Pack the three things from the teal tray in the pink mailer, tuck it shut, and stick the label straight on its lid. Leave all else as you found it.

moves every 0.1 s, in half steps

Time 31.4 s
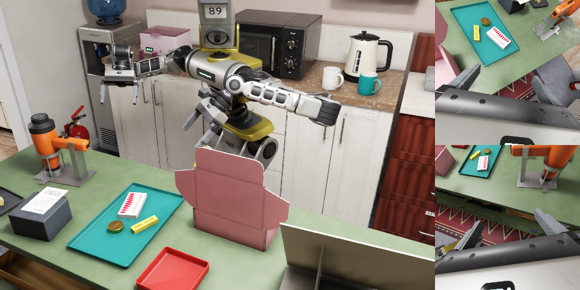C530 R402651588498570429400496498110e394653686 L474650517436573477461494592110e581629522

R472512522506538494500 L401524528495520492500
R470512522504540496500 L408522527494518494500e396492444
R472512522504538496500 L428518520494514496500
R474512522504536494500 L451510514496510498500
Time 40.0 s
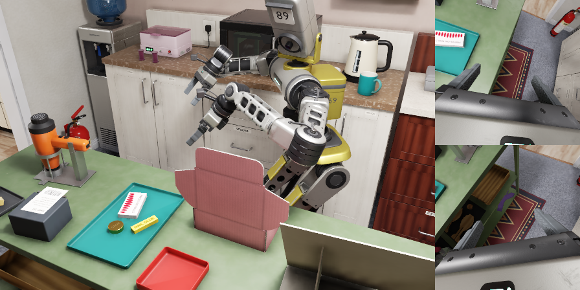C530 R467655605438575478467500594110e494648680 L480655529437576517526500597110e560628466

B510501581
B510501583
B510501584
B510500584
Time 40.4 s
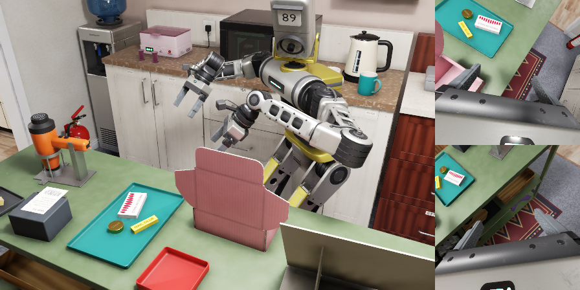C530 R464655576445575464444500583110e471648655 L496655505435576501502500600110e589628463

B510500584
B511501583
B511501582
B510501579
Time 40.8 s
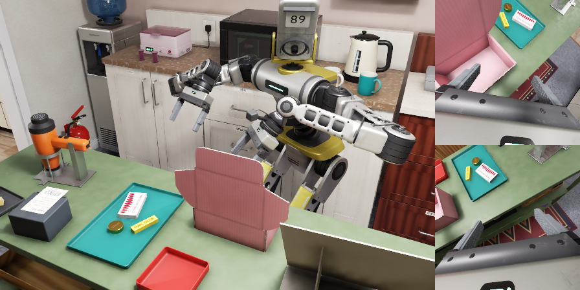C530 R468655546456575451425500567110e456648624 L516655486436576485477500597110e617628468

B509501576
B509501573
B508500569
B508500564
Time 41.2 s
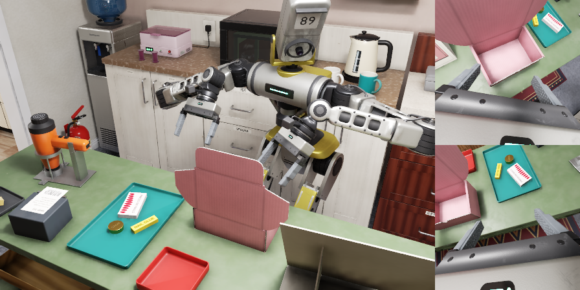C530 R478655521468576443412500548110e449648595 L538655473441576471456500590110e640628479

B507500559
B507500554
B506500548
B505501541
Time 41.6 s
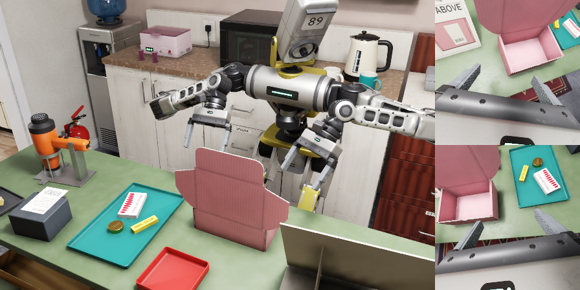C530 R489655505478575438406500533110e447648572 L556655467447576462441500581110e656628489

B504501534
R500500502 B503500528
L498500500 B502500521
B502500513
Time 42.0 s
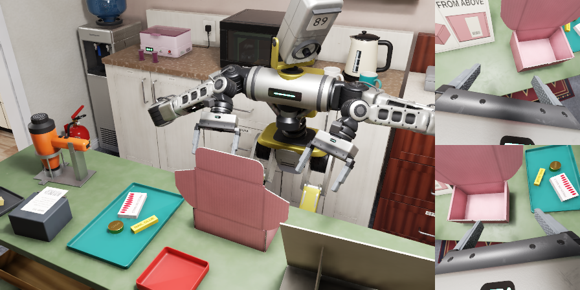C530 R496655497483575436403500525110e448648561 L566655466450576457435500576110e663628496

L498500500
R498500500
hold
hold
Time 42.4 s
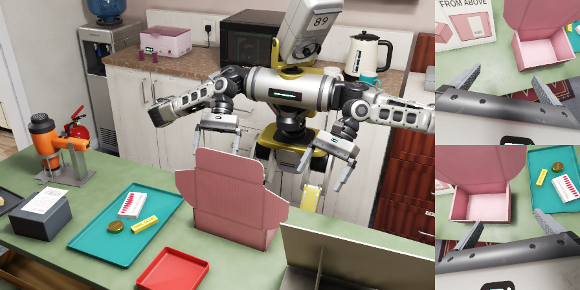C530 R496655496484575436403500524110e448648560 L566655465451576457434500575110e664628496

hold
hold
R488506499502500500472e489490515 L507502493502502496500
R472512496504498498500e479482532 L515504485507504493500
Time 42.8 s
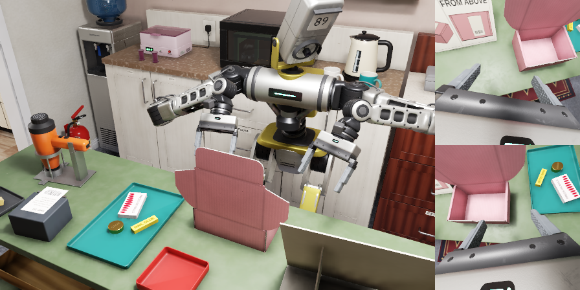C530 R494656496484576437403500524083e448647561 L567655464452577458435500576110e664628496

R446522492508496499500e472490552 L522504480509504491500
R425532488512494499500 L522504480507504491500
R411538485514494497500 L515504485505502492500
R403542484514494497500 L509502493
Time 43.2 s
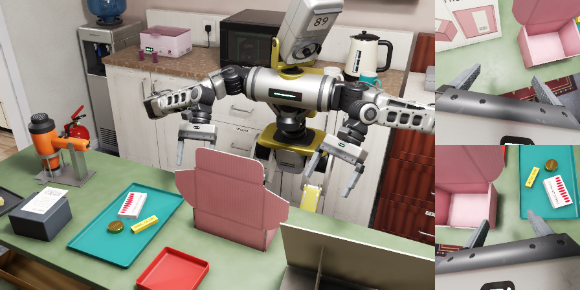C530 R478663493488582444402499520082e442647573 L571656461456582463436500577110e664628497

R401542484514494497500 L504502496502500498500
R401542486514494497500
R401542484514494497500
R403542484514494497500
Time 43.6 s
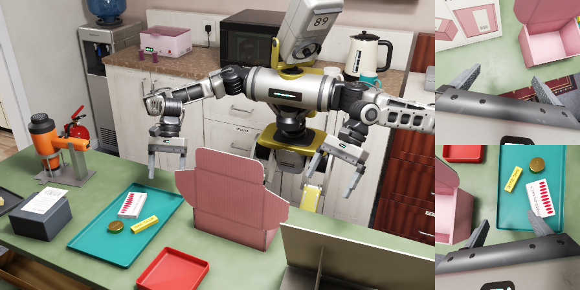C530 R456672490493588453401500515082e440647581 L572656460456582464437500577110e664628497

R407540487514494499500
R413538487514494499500
R433528489510496499500
R452520492506496498500
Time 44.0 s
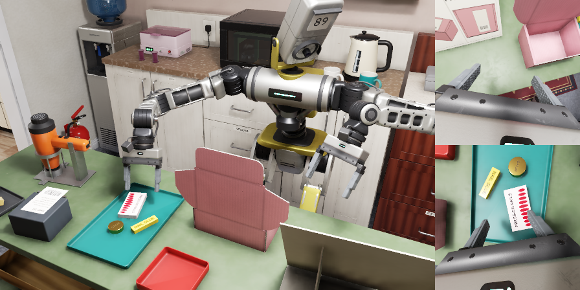C530 R439679487496592461401500511082e441647579 L572656460456582464436500577110e664628497

R474510496504498500500
R488504499
R496500500
hold
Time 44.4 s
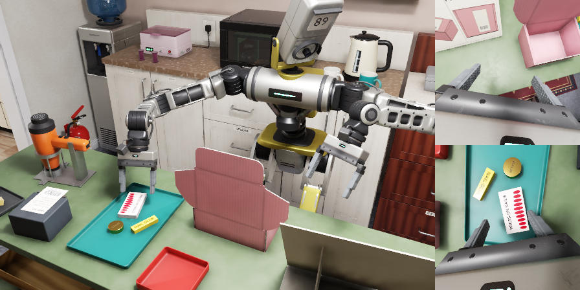C530 R437680487496592462401500511082e441647578 L572656460456582464437500577110e664628497

hold
hold
R494508496
R489518493
R485530489
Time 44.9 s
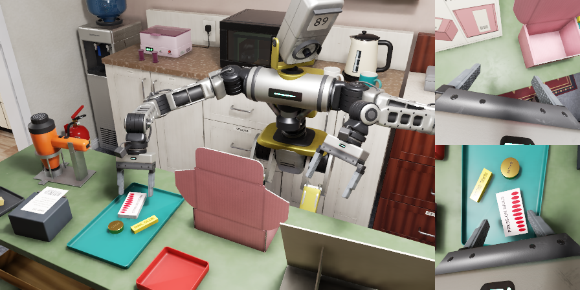C530 R435683486496592462401500511082e441648577 L572656460456582464437500577110e664628497

R483536487
R487534487
R493528489
R498516494
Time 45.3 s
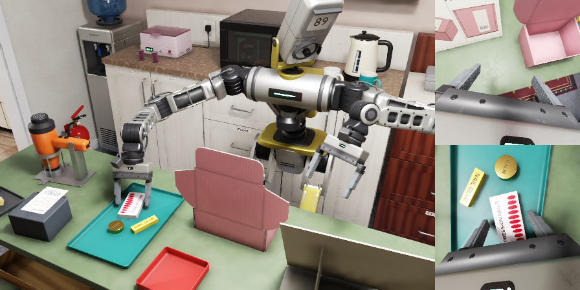C530 R433690483496592462401500511082e442650575 L572656460456582464436500577110e664628497

R500508496
hold
hold
hold
R500500500500500500460
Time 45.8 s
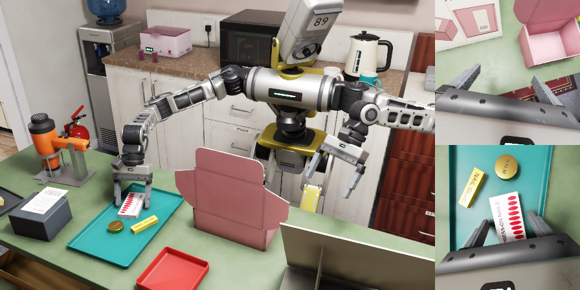C530 R433690483496592462401500511082e443651575 L572656460456582464437500577110e664628497

R500500500500500500460
R500500500500500500460
R500500500500500500490
R500500500500500500490
R500500500500500500490
R500492502
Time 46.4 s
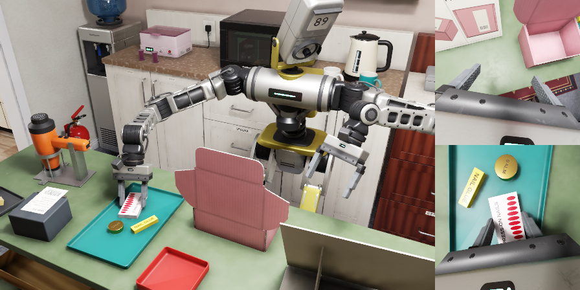C530 R433690483496592462401500511057e443651575 L572656460456582464436500577110e664628497

R502478504
R513460509
R535444515500502500500
R559442519500504500500
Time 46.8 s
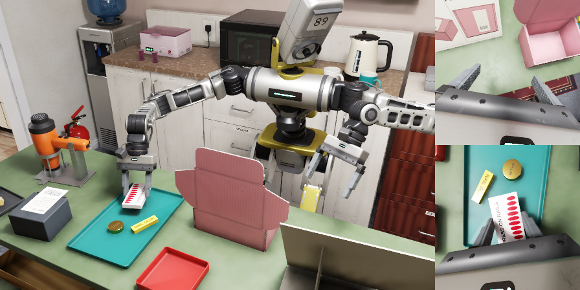C530 R438681485495592462401500512057e442648576 L572656460456582464437500577110e664628497

R581450520500504500500
R593458517500504500500
R599462514500506498500
R602466508502506498500
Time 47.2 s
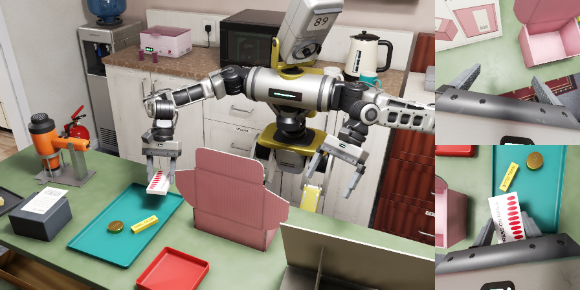C530 R458671489494592462401500516057e441646576 L572656460456582464436500577110e664628497

R602470498502508500500
R604478484500510500500
R601488470500510498500
R598494460500510498500
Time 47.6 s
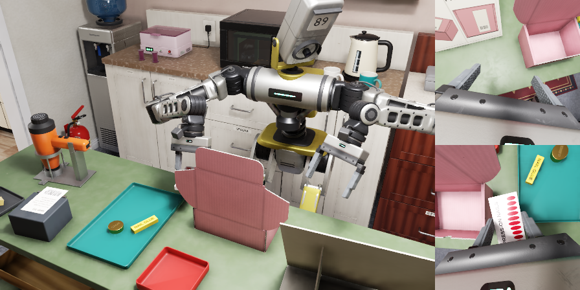C530 R480667485491592463403500523057e447646562 L572656460456582464436500577110e664628497

R594500453500512500500
R594502449500512500500
R592504447500512500500e560480425
R592502447498512500500e562468431
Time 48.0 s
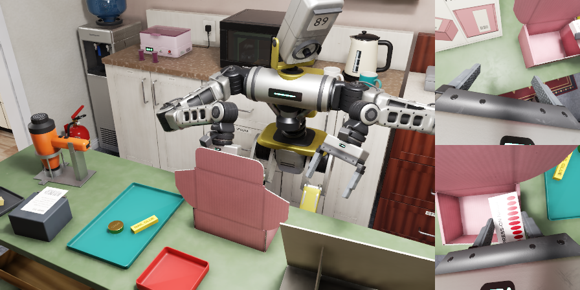C530 R500668474487592464405500532057e459644544 L572656460456582464436500577110e664628497

R592502447498512500500
R590502449500512500500
R586504451500512500500 L500500500
R574502458498510500500
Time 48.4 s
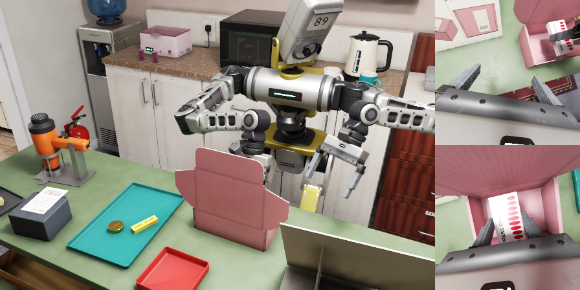C530 R519669463484592465409499541057e476639531 L572656460456582464436500577110e664628497

R555502470498506500500
R534500481498504498500
R517500489
hold
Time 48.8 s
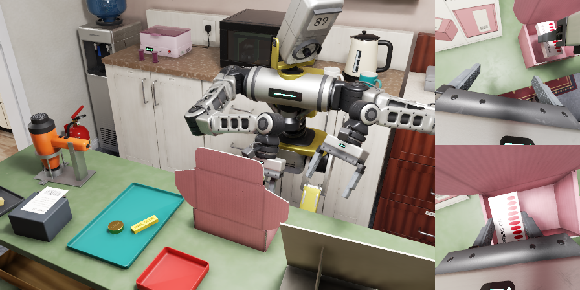C530 R526669459484592465410500543057e485638527 L572656460456582464437500577110e664628497

hold
R500500500
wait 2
R498514498
R498534496
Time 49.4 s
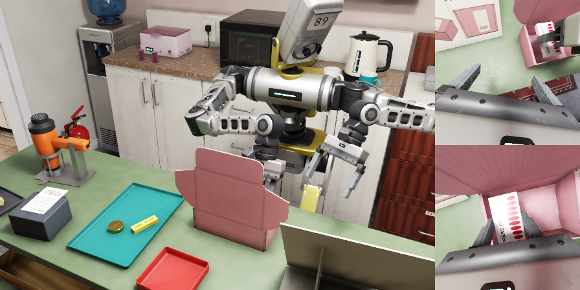C530 R525671459484592465410500543057e485639527 L572656460456582464437500577110e664628497

R494560494
R493576491500502502500
R495576492
R498562494
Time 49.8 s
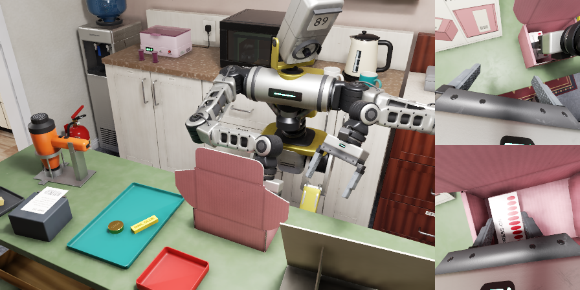C530 R524686457483592465410500544057e485645528 L572656460456582464436500577110e664628497

R500540496
R498522498
hold
hold
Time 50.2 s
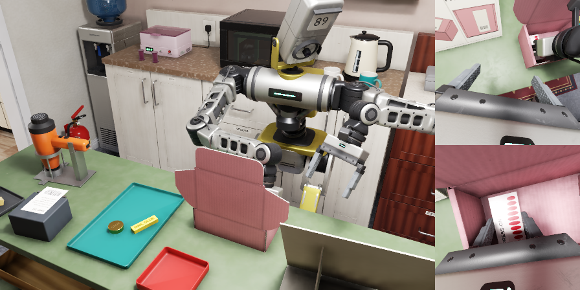C530 R524690457483592465410500544057e485648528 L572656460456582464436500577110e664628497

hold
R500500500500500500510
R500500500500500500508
hold
hold
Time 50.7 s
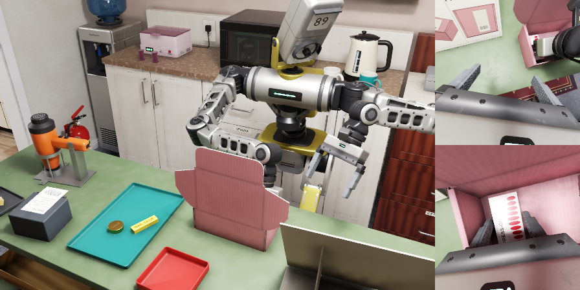C530 R524690457483592465410500544065e485648528 L572656460456582464436500577110e664628497

R500492502
R502478502
R504454504
R505428508
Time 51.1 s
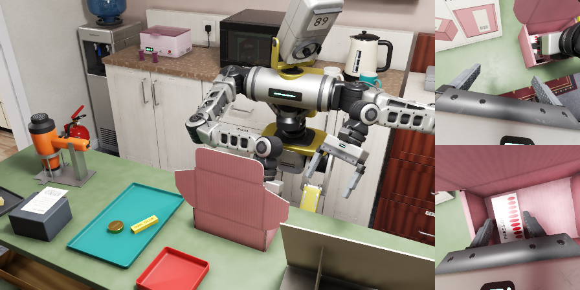C530 R525683458483592465410500544065e485646528 L572656460456582464437500577110e664628497

R495412516500502500500
R476412522500504500500
R449434530500506500500
R421468538500510500500e431482533
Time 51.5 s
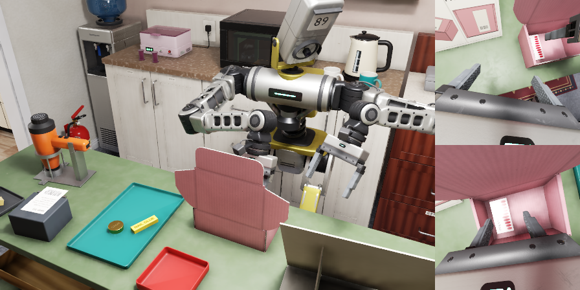C530 R517667463482592465412500547065e479638529 L572656460456582464437500577110e664628497

R404494543502512500500e418488546
R400506544502512500500e422498552
R400506544500512500500e429512557
R400508544500514500500e433510561
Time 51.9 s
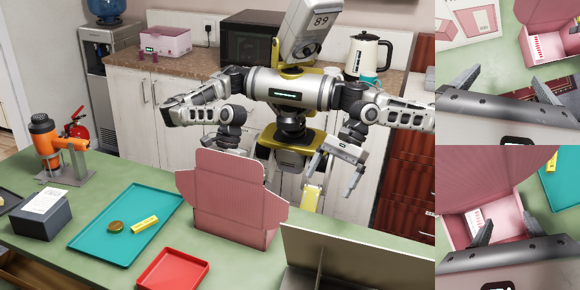C530 R496668473479592467416500555065e463638540 L572656460456582464437500577110e664627497

R398510542500514500500e439510563
R399508538500512500500
R397508530502512500500
R396514518502514500500
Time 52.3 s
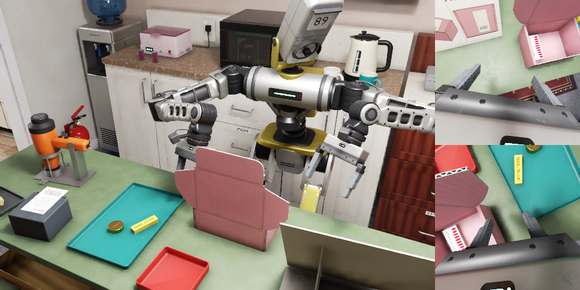C530 R473670480476592470422500563065e451639554 L571656460456582464437500577110e664627497

R396518500500514500500
R397522480500514502500
R403524464500512502500
R407526452500512502500
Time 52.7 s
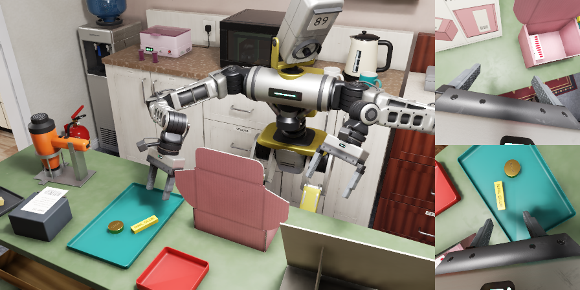C530 R452675475473592472429500570065e448640558 L572656460456582464436500577110e664627497

R412526447498512500500
R418524447498512500500
R429520456500510502500
R449516466500506502500
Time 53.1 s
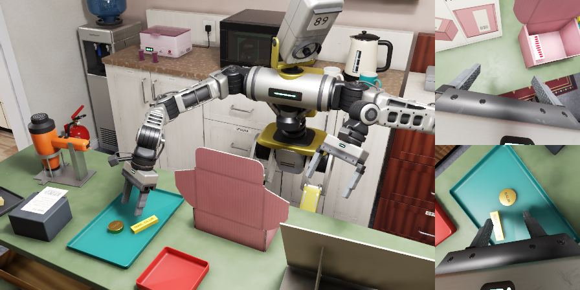C530 R435680465471592475435500576065e452640551 L572656460456582464436500577110e664627497

R468510477498504502500
R485504487
R494500494
hold
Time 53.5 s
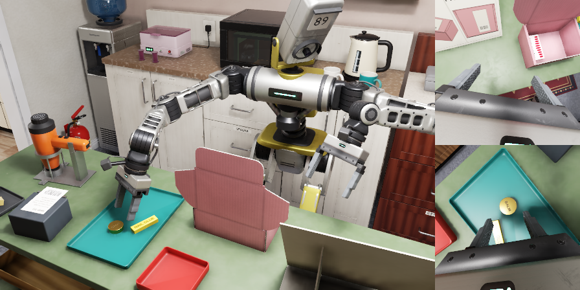C530 R432681463470592474435500576065e455639548 L572656460456582464437500577110e664627497

hold
hold
R494508496
R487518491
R479530486
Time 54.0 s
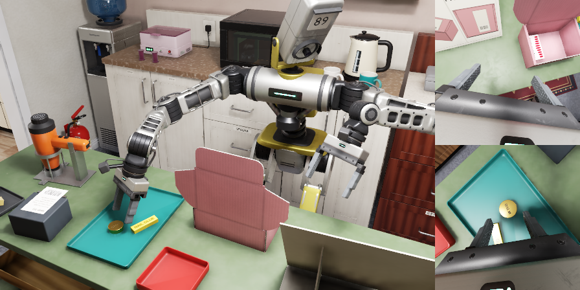C530 R430683462470592474435500576065e456640547 L572656460456582464437500577110e664627497

R477534482
R481532486500502500500
R487526491
R492516495
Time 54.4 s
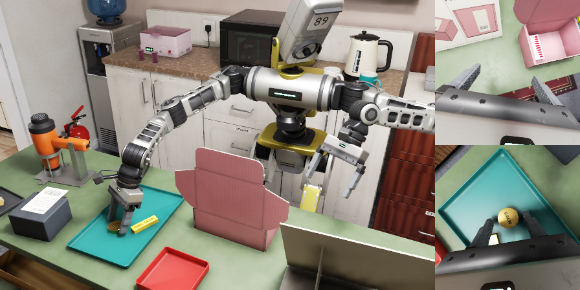C530 R426690459470592475436500577065e460641543 L572656460456582464436500577110e664627497

R496508496
hold
hold
R500500500
hold
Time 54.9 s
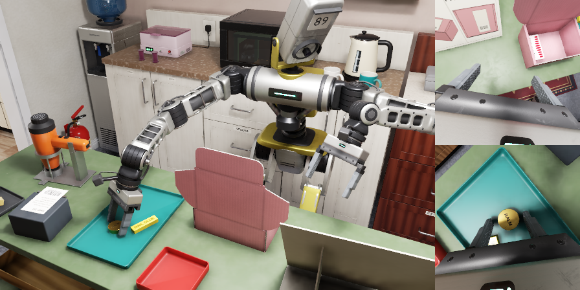C530 R426690459470592475436500577065e461641542 L572656460456582464437500577110e664627497

R500500500500500500460
R500500500500500500460
R500500500500500500460
R500500500500500500490
R500500500500500500490
R500500500500500500490
R502498500
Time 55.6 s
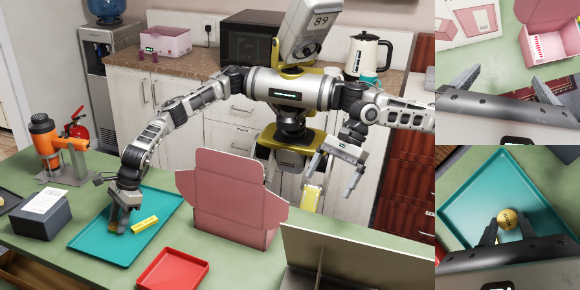C530 R426690459470592475436500577042e461641542 L572656460456582464436500577110e664627497

R504486502
R507470507
R525454518500498500500
R546444530
